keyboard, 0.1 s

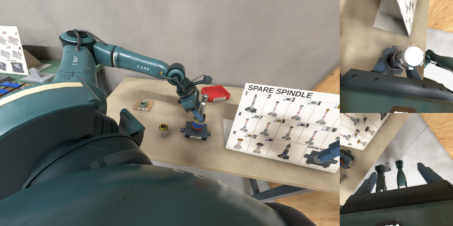R 365 229 57, 0 100 0, 69 0 -72, 110. L 136 362 343, 55 83 -12, -23 1 -97, 47. Base. Head 46 46. Camera 504, 0 72 69, 100 0 0

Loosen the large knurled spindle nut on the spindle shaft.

L> a1 w1 q7 x10
